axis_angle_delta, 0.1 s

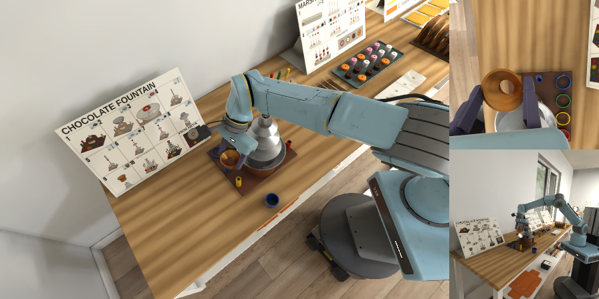R 688 -127 996, 38 34 -86, 68 -74 1, 57. Camera 659 190 1555, 4 -50 -87, -100 4 -7

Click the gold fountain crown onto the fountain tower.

position: -2.4 -2.0 4.4; rotation: 0.15 0.99 -0.05 0.2; gripper: 4.7
